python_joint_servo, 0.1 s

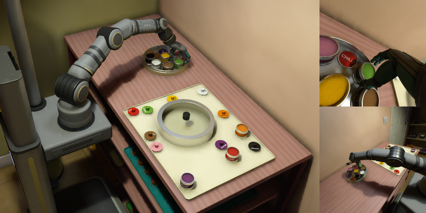R joints -31 61 -18 49 -20 54 70, 654 161 50, -1 -1 -100, 81 -59 -1, 58, tips 13 4 105, 18 74 106, 4 75 105. Torso joints 525. Base. Camera -244 -1098 1141, 40 62 -67, 86 -50 5
arm.servo_j([-0.544, 1.067, -0.321, 0.854, -0.341, 0.951, 1.219])
arm.gripper.move(0.058)
arm.move_thumb(0.013, 0.004, 0.105)
arm.move_index(0.018, 0.074, 0.106)
arm.move_middle(0.004, 0.075, 0.105)
torso.move(0.525)
base.move(0.000, 0.000, 0.000)

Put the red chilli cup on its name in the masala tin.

arm.servo_j([-0.528, 0.938, -0.335, 1.018, -0.350, 0.896, 1.187])
arm.gripper.move(0.063)
arm.move_thumb(0.013, 0.001, 0.105)
arm.move_index(0.018, 0.077, 0.106)
arm.move_middle(0.004, 0.078, 0.105)
